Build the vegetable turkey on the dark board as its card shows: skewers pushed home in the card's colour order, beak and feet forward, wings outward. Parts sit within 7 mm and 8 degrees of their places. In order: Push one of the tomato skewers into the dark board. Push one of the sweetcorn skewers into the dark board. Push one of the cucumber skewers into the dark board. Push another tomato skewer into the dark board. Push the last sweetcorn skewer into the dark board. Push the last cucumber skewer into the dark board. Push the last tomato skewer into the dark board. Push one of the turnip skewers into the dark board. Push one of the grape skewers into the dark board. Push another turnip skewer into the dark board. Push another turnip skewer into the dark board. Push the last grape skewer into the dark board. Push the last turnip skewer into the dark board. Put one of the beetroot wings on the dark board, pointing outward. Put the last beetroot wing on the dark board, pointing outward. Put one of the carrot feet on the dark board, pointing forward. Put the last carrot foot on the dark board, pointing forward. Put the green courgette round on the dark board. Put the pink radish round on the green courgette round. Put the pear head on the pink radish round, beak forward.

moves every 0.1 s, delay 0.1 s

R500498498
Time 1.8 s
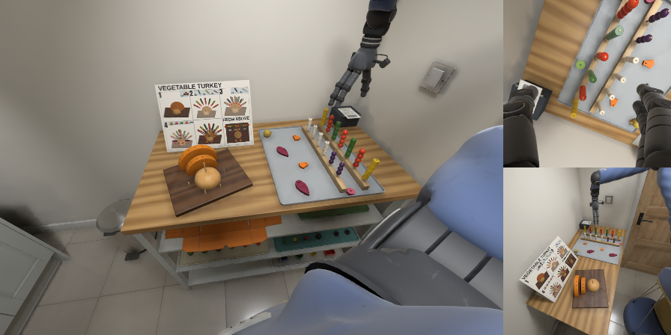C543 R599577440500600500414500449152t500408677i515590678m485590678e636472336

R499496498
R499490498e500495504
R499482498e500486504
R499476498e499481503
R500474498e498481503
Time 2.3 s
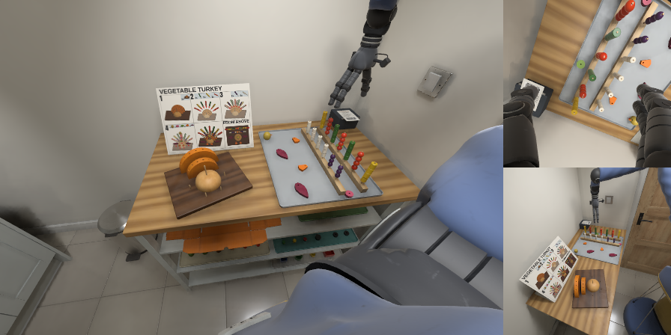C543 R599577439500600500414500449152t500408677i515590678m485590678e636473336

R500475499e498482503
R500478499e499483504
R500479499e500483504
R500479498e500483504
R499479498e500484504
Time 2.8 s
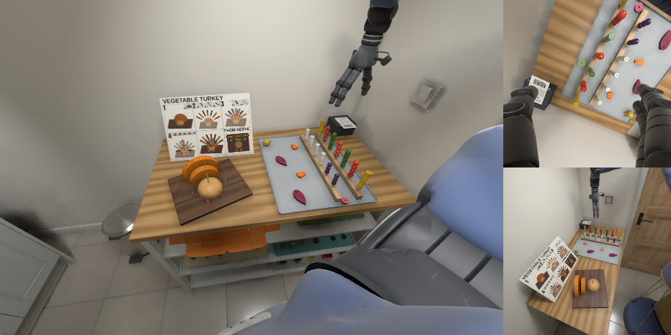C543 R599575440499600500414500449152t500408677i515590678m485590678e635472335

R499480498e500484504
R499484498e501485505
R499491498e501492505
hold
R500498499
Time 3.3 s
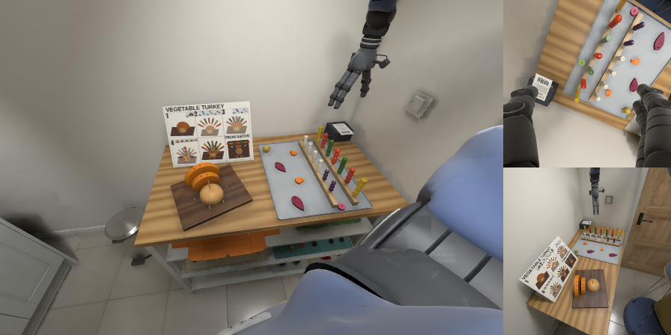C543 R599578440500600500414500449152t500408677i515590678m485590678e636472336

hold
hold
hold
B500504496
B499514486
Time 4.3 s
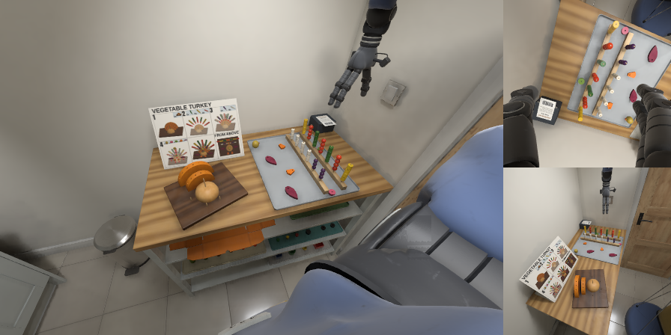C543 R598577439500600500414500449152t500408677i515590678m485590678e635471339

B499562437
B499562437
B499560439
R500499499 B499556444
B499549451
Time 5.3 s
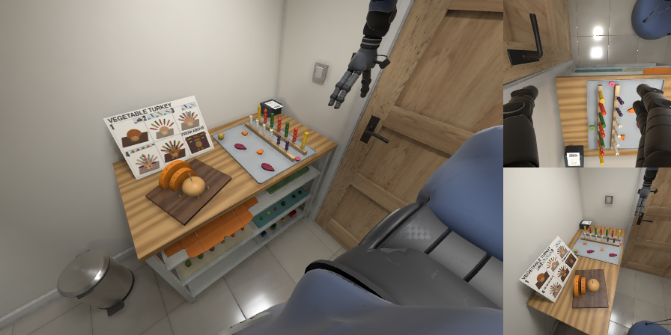C543 R600577440499600500414500449152t500408677i515590678m485590678e637472338

hold
hold
hold
hold
hold
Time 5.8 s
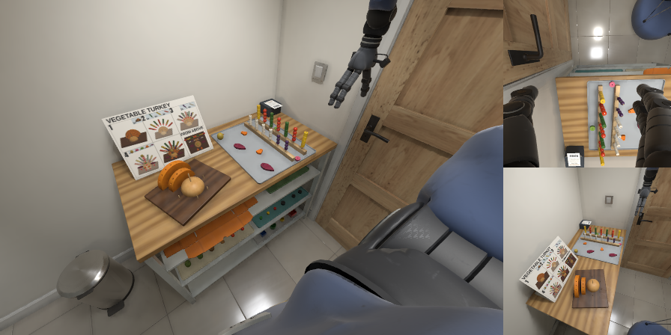C543 R599577439500600500414500449152t500408677i515590678m485590678e636472336

hold
hold
hold
R497500499503501503500t500506500i500494500m500494500e505503496
R494502499505503506500t500512500i500488500m500488500e513505489
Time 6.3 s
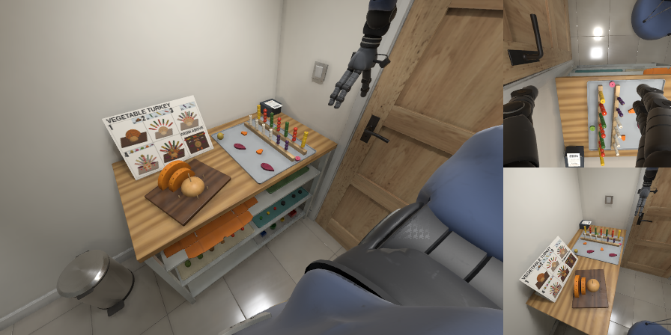C543 R599577440499600501414499449152t500409677i515590678m485590678e636472336

R492505500508505510500t500511500i500489500m500489500e523513483
R490507502510506513500t500509499i500490499m500490499e532521478
R490508502511506514500t500507499i500489499m500489499e534525476
R488509502511506514500t500506500i500489500m500489500e533526475
R487509502511506514500t500506500i500488500m500488500e530525474
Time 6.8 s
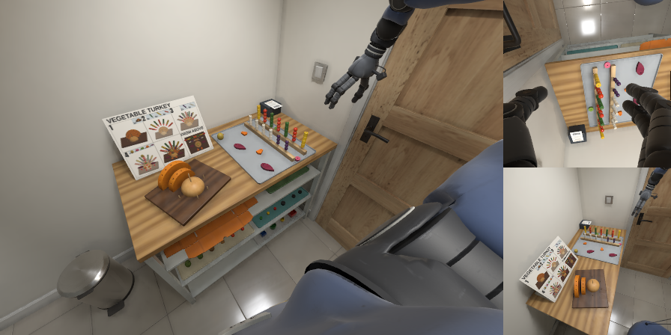C543 R594582442479596517411489457122t500425676i515570678m485570678e648478324

R487509502512507515500t500507500i500488500m500488500e527523474
R486509502512507516500t500508500i500488500m500488500e526522473
R486510502513507517500t500508500i500488500m500488500e523522474
R488509502511506514500t500509500i500488500m500488500e520522479
R491506501509505511500t500509500i500488500m500488500e516522486
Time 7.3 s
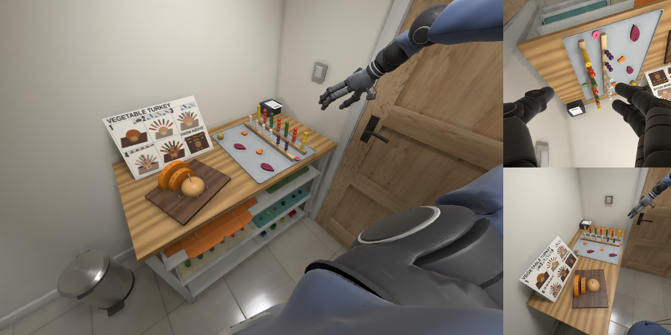C543 R586588445458581540411472464093t500436677i515552678m485552678e661488310

R494503500t500510500i500488500m500488500e511516493
R498500499502501502500t500510500i500488500m500488500e505509498
Rt500510500i500488500m500488500e502504500
Rt500512500i500488500m500488500
Rt500512500i500494500m500494500
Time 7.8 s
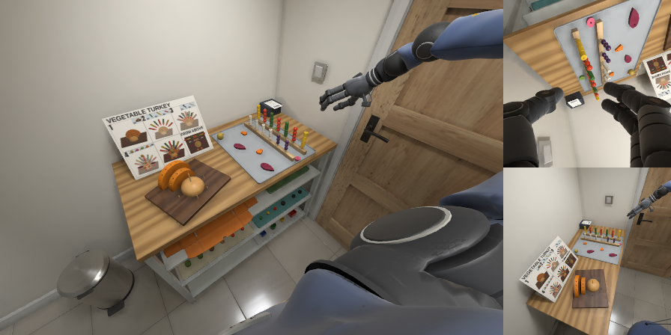C543 R584589446454575547412467466059t500452677i515534678m485534678e665493306

R500498498t500512500i500495500m500495500
Rt500512500i500496500m500496500
R500497497t500505500i500499500m500499500
Rt500508498i500492498m500492498
R499497497t500505500i500499500m500499500
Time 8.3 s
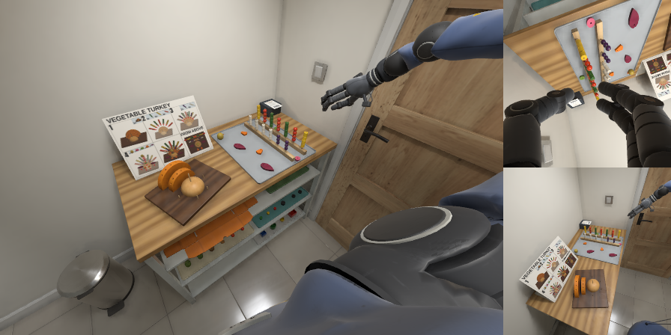C543 R584589445454575547412467465036t500468677i515527678m485527678e665493306

R499498498t500507498i500495499m500495499
Rt500500501i500502501m500502501
Rt500500501
hold
R500499500
R500500502501501501500i500501500m500501500
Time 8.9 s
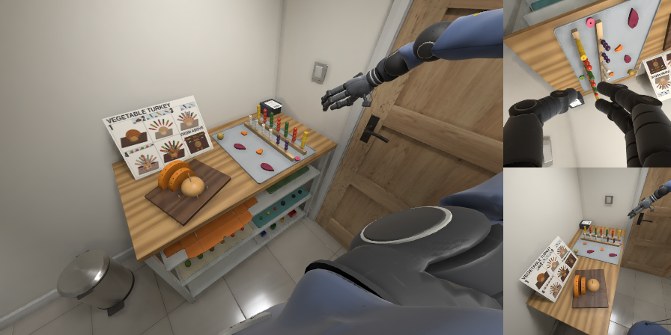C543 R584588445454575547412467465029t500473677i515525678m485525678e665493305

R501501504e504512504
R502502506501501501500e505515506
R501503508501502501500e506518507
R500504509501502501500e506520508
R501506511501502501500e505522510
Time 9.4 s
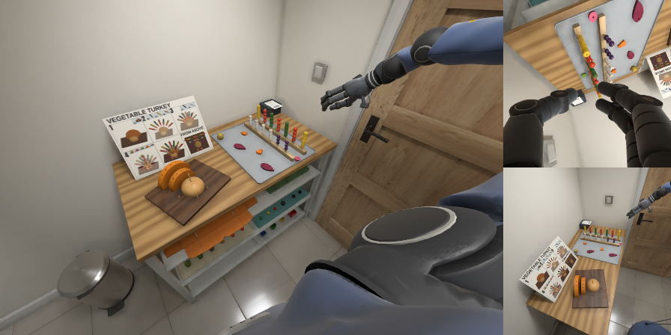C543 R585591449453574549412466467030t500473677i515525678m485525678e667499307

R501507513502503501500e506525510
R500507514502503501500e506527511
R498508516501503501500e504528515
R497510517501503500500e503531517
R496510518502503500500e502533518
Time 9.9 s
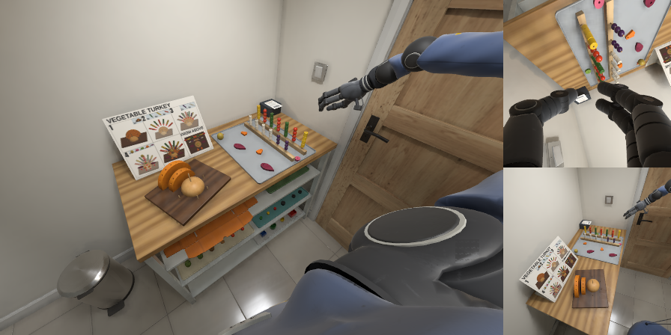C543 R585596458454572553411464471030t500473677i515526678m485526678e670511313

R494511519501503501500e501534519
R492511520501503501500e498534522
R489511520501503500500e496533523
R487511521501503500500e494532524
R484511522502503500500e492532525
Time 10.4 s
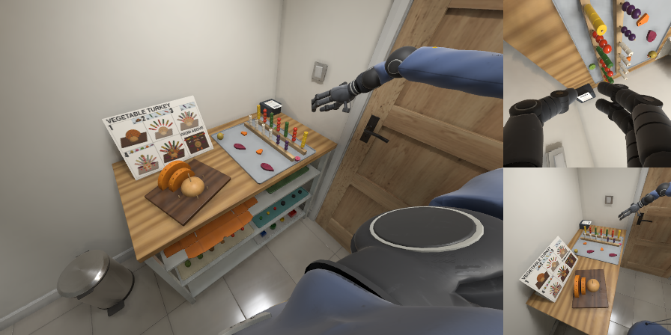C543 R581603470456570556410464475030t500473677i515526678m485526678e670530323

R482510522e490531526
R479508521e488529527
R477507521501502499500e485528529
R475507520
R473505519
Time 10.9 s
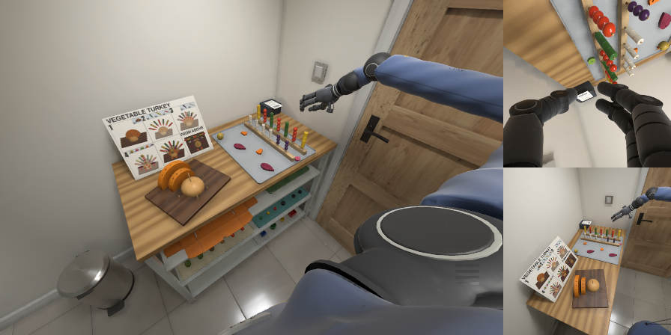C543 R570609483458569558410464477030t500473677i515526678m485526678e664546338

R473502519501501498500
R472501518e479520529
R471500516501500498500e479516527
R470497515501499498500e478513526
R471496514501499498500e477512526
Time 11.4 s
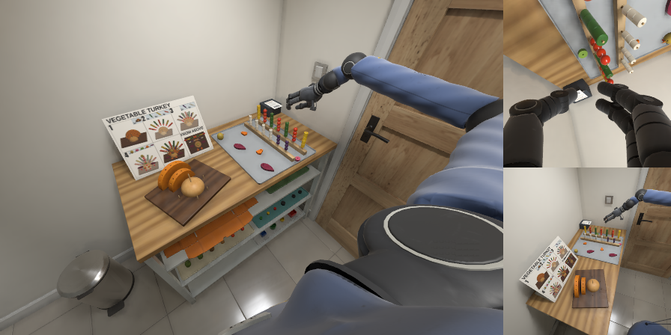C543 R555611494460570559409467477030t500473677i515526678m485526678e653557353

R472496513501500497500e477512524
R473494511501500497500e478509522
R474494509501499498500e479507520
R476493509501499498500e480506518
R478494507501500498500e481504517
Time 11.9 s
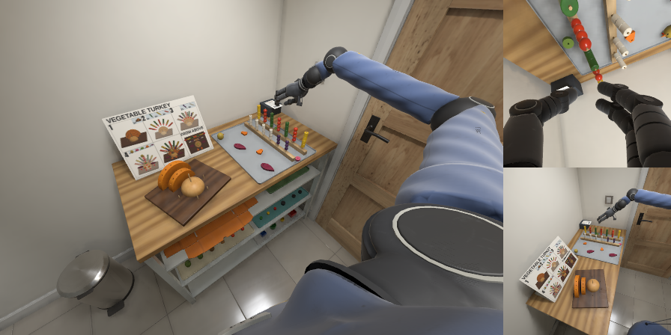C543 R540609502461571559408471475030t500473677i515526678m485526678e642562365

R480493506501500498500
R483492505501499498500
R487493503
R489495501501500499500
R493495501
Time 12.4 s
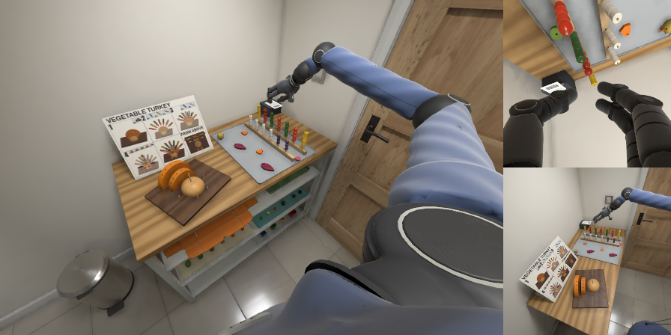C543 R531607505463571559407474473030t500473677i515526678m485526678e634563372

R496496500
hold
hold
R497500500501501498500
R494502502502502497500
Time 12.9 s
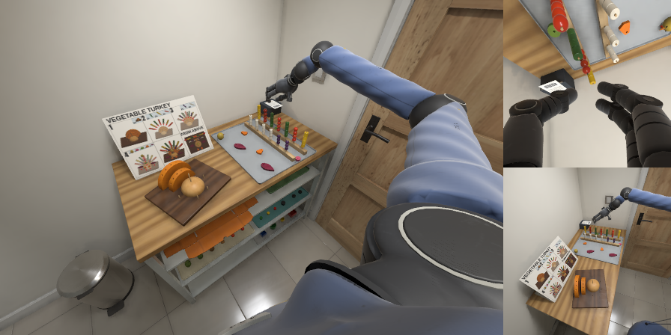C543 R530606506464571560407475474030t500473677i515526678m485526678e632564374

R490505504503504495500
R487509507504505492500
R484512509505507490500
R482513510506508490500e474506517
R484512510505507491500
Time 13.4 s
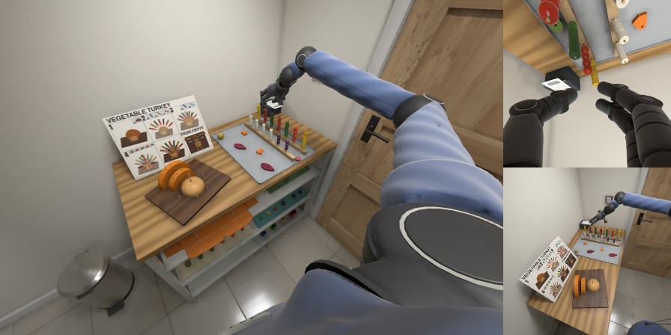C543 R523612510479571567402489481030t500473677i515526678m485526678e624566379

R488510508504506492500
R492507504504505495500
R495504502503503497500
R498501500
hold
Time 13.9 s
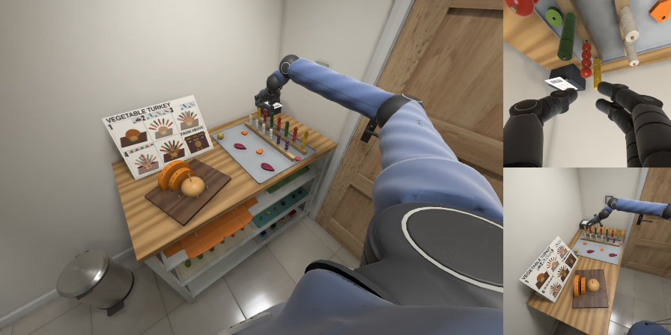C543 R519617515492568573401500489030t500473677i515526678m485526678e614568385

hold
hold
hold
hold
Re498497501
Re500490501
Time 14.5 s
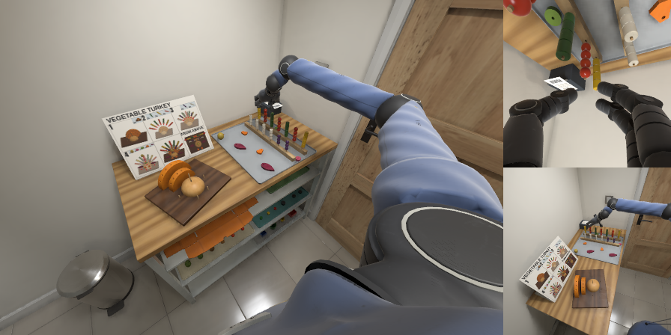C543 R519617514492568573401500489030t500473677i515526678m485526678e614568385

Re501487501
Re501485501
Re501485501
R501497499e499486501
Re498485501
